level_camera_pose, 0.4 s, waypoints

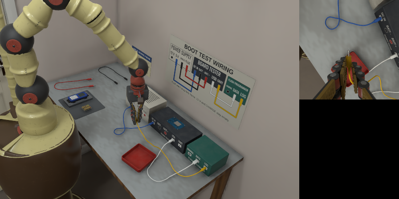R 5 875 1027, 2 100 0, 97 -2 23, 10. Base. Camera 1065, 5 59 80, 100 -8 0
R501719507502600500597498523010 B500500500

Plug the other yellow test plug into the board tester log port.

R510711485501600500597499477000
